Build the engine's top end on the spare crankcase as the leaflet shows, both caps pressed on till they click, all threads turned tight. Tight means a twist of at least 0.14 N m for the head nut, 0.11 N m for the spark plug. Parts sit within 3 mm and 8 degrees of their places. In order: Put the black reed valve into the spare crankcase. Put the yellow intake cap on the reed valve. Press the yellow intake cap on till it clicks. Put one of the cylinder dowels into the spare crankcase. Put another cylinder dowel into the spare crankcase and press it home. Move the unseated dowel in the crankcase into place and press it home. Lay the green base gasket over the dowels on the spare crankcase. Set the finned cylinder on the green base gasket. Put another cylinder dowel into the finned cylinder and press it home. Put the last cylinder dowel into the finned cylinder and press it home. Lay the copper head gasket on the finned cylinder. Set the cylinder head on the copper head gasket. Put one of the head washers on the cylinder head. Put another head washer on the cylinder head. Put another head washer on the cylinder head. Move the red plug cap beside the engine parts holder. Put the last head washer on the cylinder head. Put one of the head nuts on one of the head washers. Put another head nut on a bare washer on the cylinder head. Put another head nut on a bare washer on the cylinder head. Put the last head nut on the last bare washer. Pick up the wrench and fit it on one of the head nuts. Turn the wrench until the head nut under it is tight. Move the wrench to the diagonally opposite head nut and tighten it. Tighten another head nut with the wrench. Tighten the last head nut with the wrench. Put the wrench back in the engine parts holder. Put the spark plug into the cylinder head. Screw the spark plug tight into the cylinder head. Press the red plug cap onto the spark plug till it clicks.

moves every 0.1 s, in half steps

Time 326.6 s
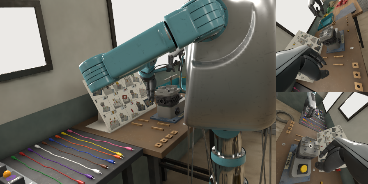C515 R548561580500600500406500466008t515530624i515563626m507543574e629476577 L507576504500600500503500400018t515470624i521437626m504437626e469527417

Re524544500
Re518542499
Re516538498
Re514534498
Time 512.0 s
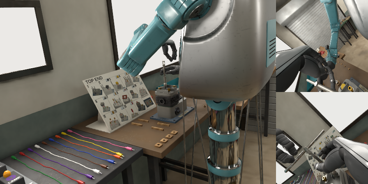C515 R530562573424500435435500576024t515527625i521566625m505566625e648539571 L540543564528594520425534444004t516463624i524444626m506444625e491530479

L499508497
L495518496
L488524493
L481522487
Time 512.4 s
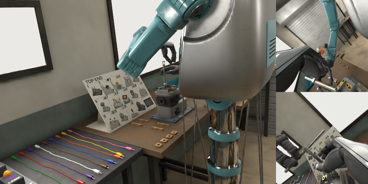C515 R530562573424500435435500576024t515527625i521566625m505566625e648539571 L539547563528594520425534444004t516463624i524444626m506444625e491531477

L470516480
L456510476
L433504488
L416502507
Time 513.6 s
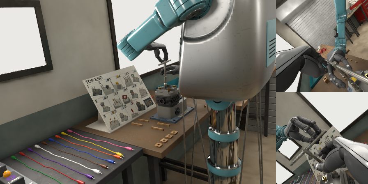C515 R531562573424500435435500576024t515527625i521566625m505566625e648539571 L531548583527594520425534444003t516463624i524444626m506444625e492516492

L568502440e453490457
L542502416
L501500409
L468502414
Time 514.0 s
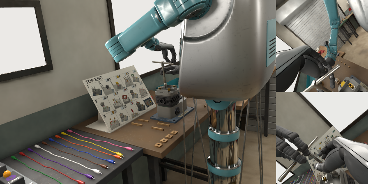C515 R531562573424500435435500576024t515527625i521566625m505566625e648539571 L539549566527594521425534444003t515463624i524444626m506444625e481516480

L433500440
L413500470
L409500512
L421502546e507484534
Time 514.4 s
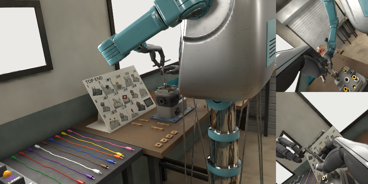C515 R530562573424500435435500576024t515527625i521566625m505566625e648539571 L522549562528594521425535444004t515463624i524444626m506443625e476516471

L452500575
L482500590
L522500589
L557500573e549478572
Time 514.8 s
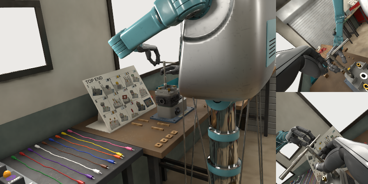C515 R531562573424500435435500576024t515527625i521566625m505566625e648539571 L521549580528594520425535444004t515463624i524444626m506444625e484513486

L583498541e525474542
L592500506e503484512
L582502464
L562500433
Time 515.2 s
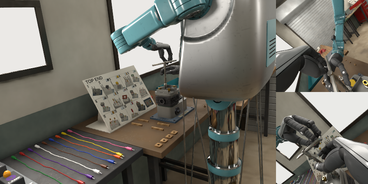C515 R531562573424500435435500576024t515527625i521566625m505566625e648539571 L538549578527594520425534444004t515463624i524444626m506444625e486509490

L527500414
L495500408
L456502421e450498425
L428500446
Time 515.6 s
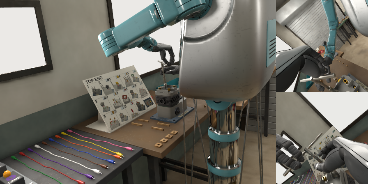C515 R531562573424500435435500576024t515527625i521566625m505566625e648539571 L537549563527594521425534444003t515463624i524444626m506444625e475510476

L411500485
L410500519
L429502556
L457500582
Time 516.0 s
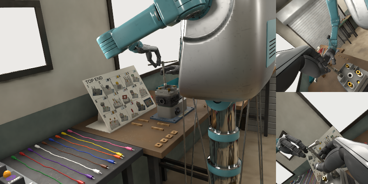C515 R530562573424500435435500576024t515527625i521566625m505566625e648539571 L518549567528594520425535444004t515463624i524444626m506444625e475511474

L497500591
L532500586e555482583
L567500562
L584500533
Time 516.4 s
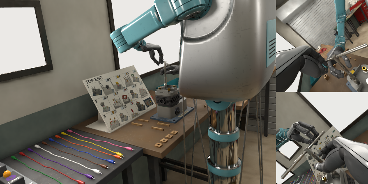C515 R531562573424500435435500576024t515527625i521566625m505566625e648539571 L527549583528594520425534444003t515463624i524444626m506444625e486508491

L589500491
L580500457
L552500427e456498450
L520500410e445490436
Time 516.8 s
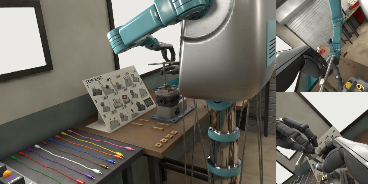C515 R531562573424500435435500576024t515527625i521566625m505566625e648539571 L540549572527594521425534444003t515463624i524444626m506444625e483509487

L481502410
L447502426
L420500458
L409500493
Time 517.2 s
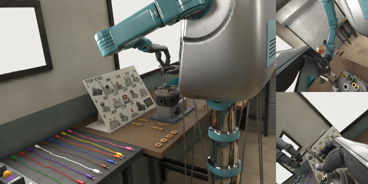C515 R531562573424500435435500576024t515527625i521566625m505566625e648539571 L528549560527594521425534444004t515463624i524444626m506444625e473509472

L416502533
L434502565
L471500586e540488577
L506500590
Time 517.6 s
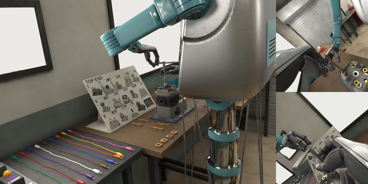C515 R530562573424500435435500576024t515527625i521566625m505566625e648539571 L518549574528594520425535444004t515463624i524444626m506444625e478510480

L544500579
L572500556e545488557
L588500519e520496524
L588500484
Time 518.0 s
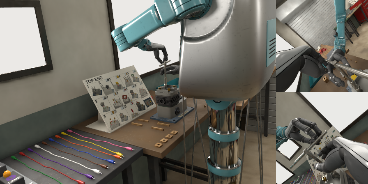C515 R531562573424500435435500576024t515527625i521566625m505566625e648539571 L533549582528594520425534444003t515463624i524444626m506444625e487507492

L572500446
L544498421
L506500408
L473502412e446494424
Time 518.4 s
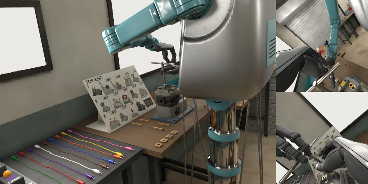C515 R531562573424500435435500576024t515527625i521566625m505566625e648539571 L539549566527594521425534444003t515462624i524444626m506444625e478508482

L446502430
L432500450
L428502475
L431500493
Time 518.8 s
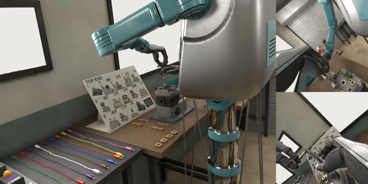C515 R531562573424500435435500576024t515527625i521566625m505566625e648539571 L527549557527594521425534444003t516462624i524444626m506444625e471508469

L439502510t499501501
L447500520
L460500526
L468500527
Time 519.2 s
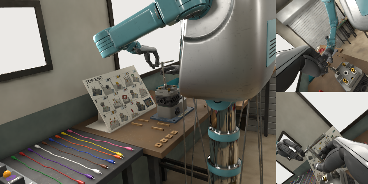C515 R531562573424500435435500576024t515527625i521566625m505566625e648539571 L516549561528594520425534444005t515463625i524444626m507442626e472509470

L480500526m500503499
L486500522
L491498516
Lm499503499
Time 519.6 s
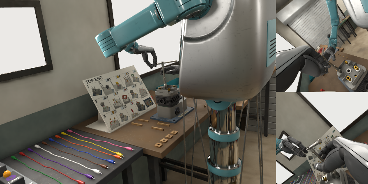C515 R531562573424500435435500576024t515527625i521566625m505566625e648539571 L514549564528594520424535444004t515463625i524444626m507443626e474510473

hold
Lm499502499
hold
L500498500t500500499e493490495
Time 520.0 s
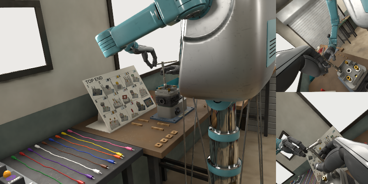C515 R531562573424500435435500576024t515527625i521566625m505566625e648539571 L514549564528594520425535444004t515463625i524444626m506445625e474509473

L506490487
L510476483
L510460487m500499500
L514446489
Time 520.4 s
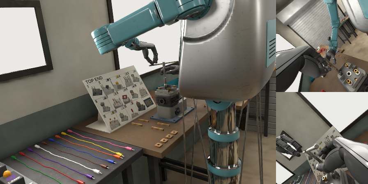C515 R531562573424500435435500576024t515527625i521566625m505566625e648539571 L515543561527594521425534444003t515463624i524444626m506445625e471506471

L527440484
L539442476
L547448473e487464490
L544456474e489464491
